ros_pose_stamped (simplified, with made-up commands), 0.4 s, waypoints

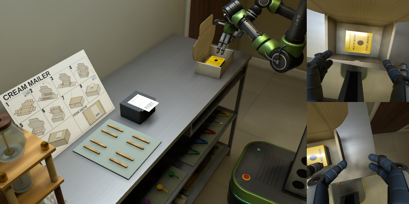R 424 -147 137, 40 -20 -89, -14 -98 15, 48, tips 0 -33 146, 12 32 146, -12 32 146. L 435 1 141, 14 1 -99, 3 -100 -1, 116, tips 0 67 145, 12 -65 147, -12 -65 147. Base. Camera -14 1488 891, 41 -69 -59, -86 -51 0
right_pose: {position: {x: 0.4235, y: -0.1470, z: 0.1372}, orientation: {x: 0.972, y: -0.052, z: 0.212, w: 0.091}}
right_gripper: {position: 0.0484}
right_thumb: {thumb_x: 0.0000, thumb_y: -0.0334, thumb_z: 0.1457}
right_index: {index_x: 0.0115, index_y: 0.0321, index_z: 0.1464}
right_middle: {middle_x: -0.0115, middle_y: 0.0321, middle_z: 0.1465}
left_pose: {position: {x: 0.4350, y: 0.0014, z: 0.1410}, orientation: {x: -0.997, y: -0.017, z: -0.071, w: 0.006}}
left_gripper: {position: 0.1157}
left_thumb: {thumb_x: 0.0000, thumb_y: 0.0673, thumb_z: 0.1455}
left_index: {index_x: 0.0115, index_y: -0.0655, index_z: 0.1467}
left_middle: {middle_x: -0.0115, middle_y: -0.0655, middle_z: 0.1467}
base: {forward: 0.0000, left: 0.0000, turn_left: 0.000}

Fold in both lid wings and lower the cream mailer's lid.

right_pose: {position: {x: 0.4448, y: -0.1772, z: 0.1330}, orientation: {x: 0.978, y: 0.020, z: 0.207, w: 0.033}}
right_gripper: {position: 0.0487}
right_thumb: {thumb_x: 0.0000, thumb_y: -0.0337, thumb_z: 0.1457}
right_index: {index_x: 0.0115, index_y: 0.0323, index_z: 0.1464}
right_middle: {middle_x: -0.0115, middle_y: 0.0323, middle_z: 0.1465}
left_pose: {position: {x: 0.4340, y: 0.0662, z: 0.1409}, orientation: {x: -0.991, y: 0.051, z: -0.120, w: -0.013}}
left_gripper: {position: 0.0916}
left_thumb: {thumb_x: 0.0000, thumb_y: 0.0553, thumb_z: 0.1455}
left_index: {index_x: 0.0115, index_y: -0.0535, index_z: 0.1467}
left_middle: {middle_x: -0.0115, middle_y: -0.0535, middle_z: 0.1467}
base: {forward: 0.0000, left: -0.0001, turn_left: 0.000}
